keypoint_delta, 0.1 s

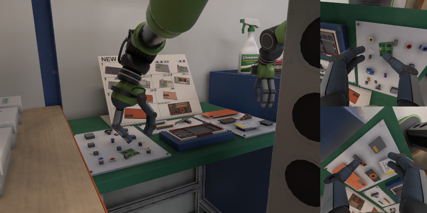R 375 184 844, 0 100 0, -5 0 -100, 65, tips 0 -42 146, 12 40 147, -12 40 147. L -64 219 608, 18 98 10, -86 21 -46, 40, tips 0 30 146, 12 -27 147, -12 -27 147. Base. Camera 271, 0 23 97, 100 2 0

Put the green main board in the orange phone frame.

R500500500500500504500500495t500500500i500500500m500500500 L499499500502499500494502497t500497500i500502500m500502500 B500500500
